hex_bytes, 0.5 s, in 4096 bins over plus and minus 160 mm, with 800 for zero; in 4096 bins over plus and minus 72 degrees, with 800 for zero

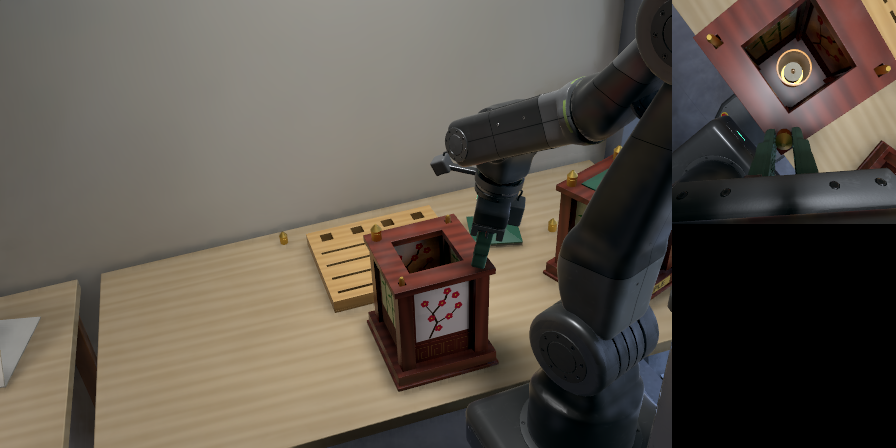R 158 673 869, -17 98 4, 27 0 96, 17. Camera 899, -6 56 83, 99 10 0

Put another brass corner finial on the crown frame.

800800800800800800B2C
